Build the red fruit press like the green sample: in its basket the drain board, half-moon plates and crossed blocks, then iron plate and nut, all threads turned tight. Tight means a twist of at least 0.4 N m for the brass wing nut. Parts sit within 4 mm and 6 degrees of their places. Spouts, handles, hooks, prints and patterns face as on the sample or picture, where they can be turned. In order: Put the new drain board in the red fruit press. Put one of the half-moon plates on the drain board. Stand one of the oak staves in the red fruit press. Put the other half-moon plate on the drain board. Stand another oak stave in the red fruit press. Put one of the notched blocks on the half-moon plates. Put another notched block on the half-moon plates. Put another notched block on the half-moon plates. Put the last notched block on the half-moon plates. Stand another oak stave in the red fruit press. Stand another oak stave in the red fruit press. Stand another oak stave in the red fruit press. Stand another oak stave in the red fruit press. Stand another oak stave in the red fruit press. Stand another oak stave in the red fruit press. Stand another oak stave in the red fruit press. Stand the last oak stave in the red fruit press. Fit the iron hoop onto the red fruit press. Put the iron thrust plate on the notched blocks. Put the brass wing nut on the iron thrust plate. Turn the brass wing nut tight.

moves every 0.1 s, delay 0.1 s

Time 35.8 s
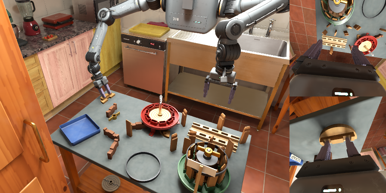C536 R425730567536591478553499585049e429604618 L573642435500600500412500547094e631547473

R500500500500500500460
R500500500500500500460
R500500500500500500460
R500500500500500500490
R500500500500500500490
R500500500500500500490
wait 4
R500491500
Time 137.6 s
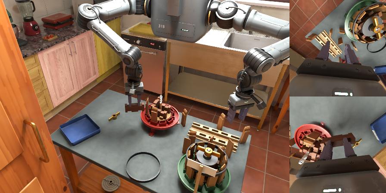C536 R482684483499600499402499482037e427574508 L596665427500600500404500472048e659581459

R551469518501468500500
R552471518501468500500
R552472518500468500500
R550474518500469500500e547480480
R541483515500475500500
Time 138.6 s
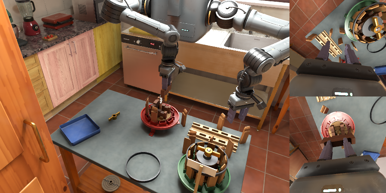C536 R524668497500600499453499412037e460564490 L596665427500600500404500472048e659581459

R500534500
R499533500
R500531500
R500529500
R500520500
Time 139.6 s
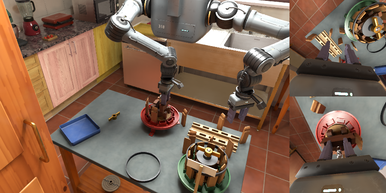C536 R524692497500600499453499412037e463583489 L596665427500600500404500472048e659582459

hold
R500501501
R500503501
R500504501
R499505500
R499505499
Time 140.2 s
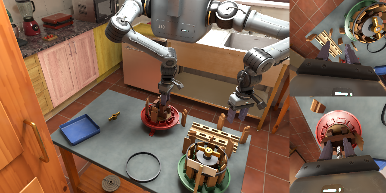C536 R524694498500600499453499412037e463584489 L596665427500600500404500472048e659582459

R500505499e497508502
R500505500e496512503
R500505501e495512503
R500505500e497508502
R500504500e499504501
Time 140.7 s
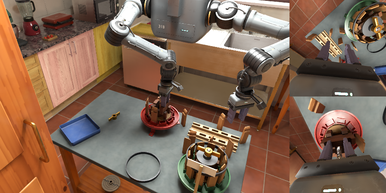C536 R524697498500600499453499412037e462589490 L596665427500600500404500472048e659582459

R500505500e500504501
R500505500
R500504500
hold
hold
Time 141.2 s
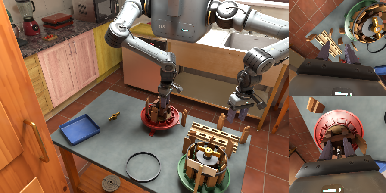C536 R524698497500600499453499412037e461591491 L596665427500600500404500472048e659581459

R500500500500500500500
hold
hold
hold
R500500500500500500511
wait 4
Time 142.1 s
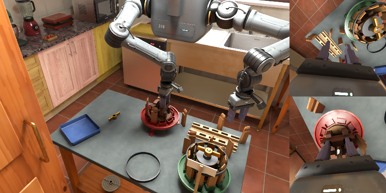C536 R524698497500600499453499412048e461591491 L596665427500600500404500472048e659581459

hold
R500498500 L500502500
R500494500 L499508499
R500484500 L496520497
R499467500 L492538494500499500500
R495457501 L489552493
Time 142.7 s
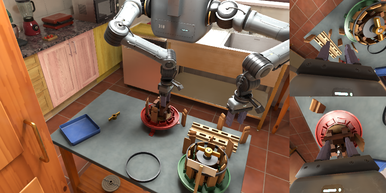C536 R524693498500600499453499412048e461589491 L594672426500600500404500472048e658584458

R486462504 L488557492500499500500
R473473507 L490554493
R456483511 L493547495499499500500
R445490514 L497534498
R441493515 L499516499
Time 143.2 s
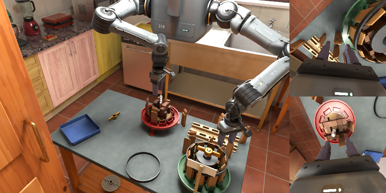C536 R509677501500600499453499412048e447575494 L590700422500600500405500470048e649599453

R440493515e444484542 L500504500
R440493515e447483549
R440493516e449486558
R440493516e453488566
R440493516e459488572
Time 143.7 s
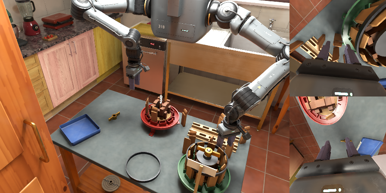C536 R476673510500600499453499412048e417567520 L589702422500600500405500470048e648601454

R441493515e466494578
R441493515e473508585
R440493515501500500500e482515586
R439493516
R439493516
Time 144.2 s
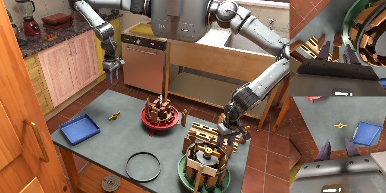C536 R443669519501600500453500412048e400568564 L589702423500600500405500470048e648601454

R441493515
R444493514
R452494512
R469496508
R484498503
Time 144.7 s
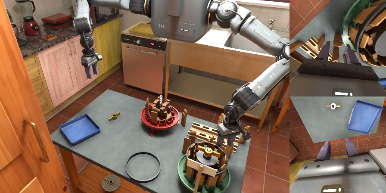C536 R414666526501600500453500412048e402571593 L589702423500600500405500470048e648601454

R494499501
hold
hold
hold
hold
L500502500
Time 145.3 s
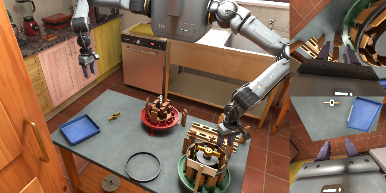C536 R412665527500600500453500412048e403572595 L589702422500600500405500470048e648601454

L500505500
L500512500
L499519500
L499522500
L500520500
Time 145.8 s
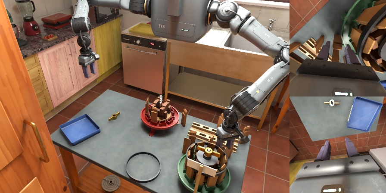C536 R412665527500600500453500412048e403572595 L589708422500600500404500470048e647604453

L500514500
L500508500
L500503500
hold
L500500500500500500460
L500500500500500500460
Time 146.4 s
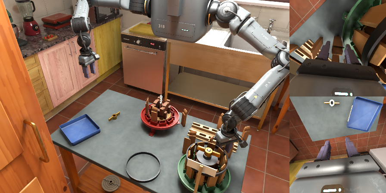C536 R412665527500600500453500412048e403572595 L589714422500600500405500470048e645607454

L500500500500500500460
hold
L500500500500500500467
hold
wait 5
L502499502
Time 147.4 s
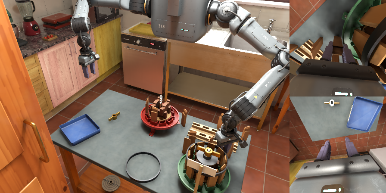C536 R412665527500600500453500412048e403572595 L589714422500600500405500470032e645607454

L504497504
L503492503
L501485500
L500470499
L500455500
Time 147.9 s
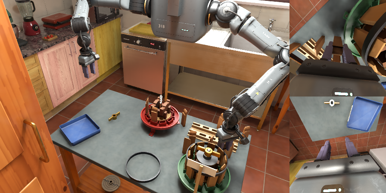C536 R412665527500600500453500412048e403572595 L590709423500600500405500470032e647604454

L500447500
L499447501
L492455506
L483466513501501500500e495490492
L468479525501502500500e485495484
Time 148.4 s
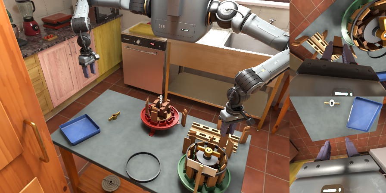C536 R412665527500600500453500412048e403572595 L588682425500600500404500470032e652593454

L457486533500503500500e474500477
L451490538500504500500e466501472
L450490539501504500500e457498468
L450492539501503500500e449495467
L451496539500503500500e440494469
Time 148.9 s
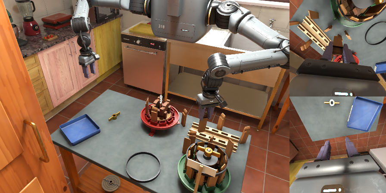C536 R412665527500600500453500412048e403572595 L564675444500600500403500476032e637592441

L451503539500503500500e432492472
L451511539501503500500e424488477
L451515539501503500500e418485484
L451516538500503500500e415483492
L454517537500503501500e422493503
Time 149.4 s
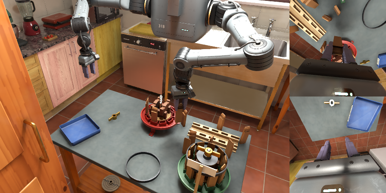C536 R412665527500600500453500412048e403572595 L537680466501600500402501482032e598586428

L458518534500503501500e436506510
R500500500 L470520525500503500500
L482521514
L493514505
hold
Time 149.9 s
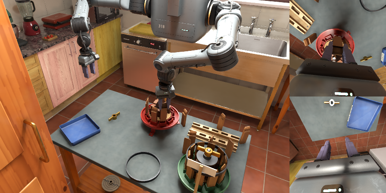C536 R412665527500600500453500412048e403572595 L520690479501600500401501486032e567589432

hold
L500499500
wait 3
L500501500
L500504501
L500505501
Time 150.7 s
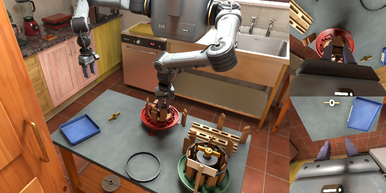C536 R412665527500600500453500412048e403572595 L520691479500600499401500486032e567590432

L500505501
L500505501
L500505501
L500505500
L499505500
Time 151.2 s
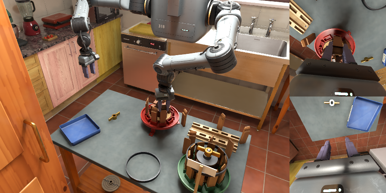C536 R412665527500600500453500412048e403572595 L520694480500600499401500486032e566593433

L499505500
L500505500
L500505500
L500505500
L500505500
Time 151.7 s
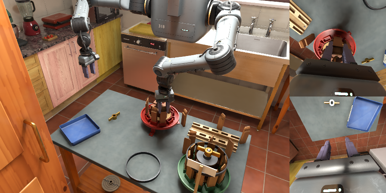C536 R412665527500600500453500412048e403572595 L520696480500600500401500486032e566594433

L500506500
L500506500
L500505500
L500503500
L500504500
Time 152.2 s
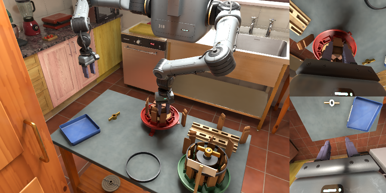C536 R412665527500600500453500412048e403572595 L520699480500600500401500486032e566596434

hold
L500500500
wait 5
L499500500500500500510
L499500500500500500507
hold
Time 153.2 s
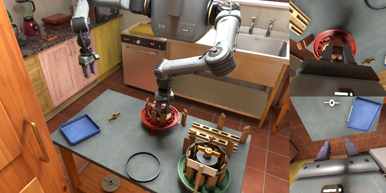C536 R412665527500600500453500412048e403572595 L520699480501600500401500486032e566596434

hold
L500496500
L501486500
L503476498500501500500
L509469492500502500500
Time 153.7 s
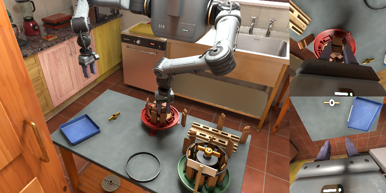C536 R412665527500600500453500412048e403572595 L520696480500600500401500486039e567595433

L520474484500504500500
L535493473500506500500
L546510466501508500508e561493490
L550516462501510500500e566494495
L549516461500510500500e565494500
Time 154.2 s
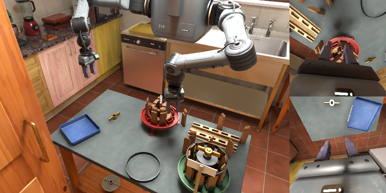C536 R412665527500600500453500412048e403572595 L534689469500600500400500496039e586586428

L548517463500509500500e561495505
L542518469500508500500e549498508
L528522479500506500500e530505507
L514521489e515512506
L505512496500501500500
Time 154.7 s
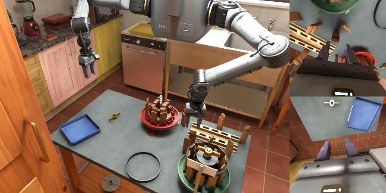C536 R412665527500600500453500412048e403572595 L557699451500600501401500511047e614586430

hold
hold
hold
hold
L500502500
L500506500
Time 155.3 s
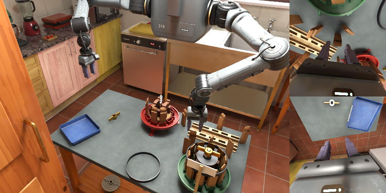C536 R412665527500600500453500412048e403572595 L558702450500600501401500512047e615588431

L500512501500501500500
L500518501
L500521501
L499520500499500500500
L499514500
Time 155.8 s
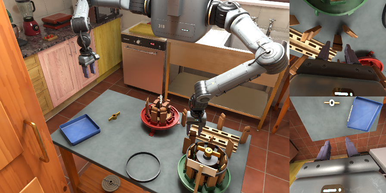C536 R412665527500600500453500412048e403572595 L558711450500600500401500513047e613592431

L500508500
L500503500
hold
hold
L500500500500501500460
L500500500500501500460
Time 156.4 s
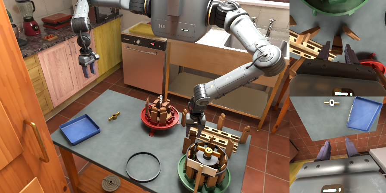C536 R412665527500600500453500412048e403572595 L558714450500600500401500513047e612595432

L500500500500500500460
hold
L500500500500500500460
L500500500500500500467
hold
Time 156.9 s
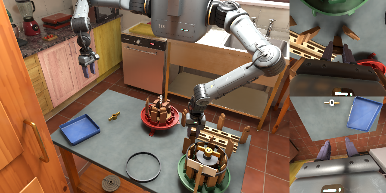C536 R412665527500600500453500412048e403572595 L558714450500600500401500514032e612595432

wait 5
L500494500
L500485500
L500468500
L499455500e508473497
L492453505500504500500
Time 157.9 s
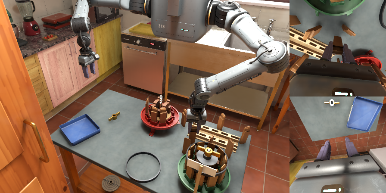C536 R412665527500600500453500412048e403572595 L558704450500600500401500514032e614591431

L483458511500508500500
L472461520500513500500
L463462525500517499500
L459462528500519499500e446481491
L458463528500520500500e445477494
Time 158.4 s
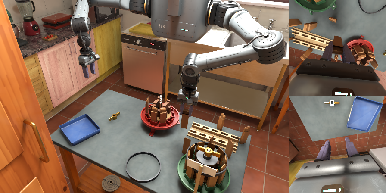C536 R412665527500600500453500412048e403572595 L544681460500600499406500535032e604580428

Re500501502 L457465529501520500500e443477500
L455468530501521500500e438468507
L453475532500522500500e435470513
L451482533500523500500e438483518
L450486535501523500500e442490522
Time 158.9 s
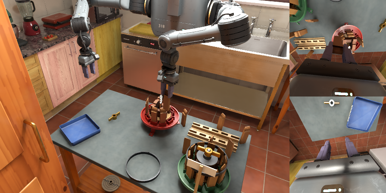C536 R412665527500600500453500412048e403572595 L520664476500600499428501569032e571565430

L451487534500523500500
L458493528500519501500
L470502521500514501500
L484515510500508500500
L494526503
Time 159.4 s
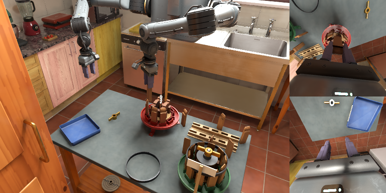C536 R412665527500600500453500412048e403571594 L498661491500600499456500590032e545562442

L500532500
L501533500
L500533500
L500534500e499527501
L500533500
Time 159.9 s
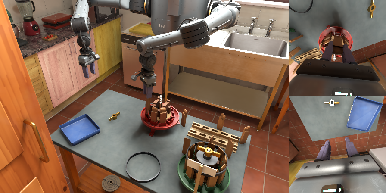C536 R412665527500600500453500412048e403572595 L498679492500600499457500590032e541573444

L501529500
L500519500
L500511500
L500505500
hold
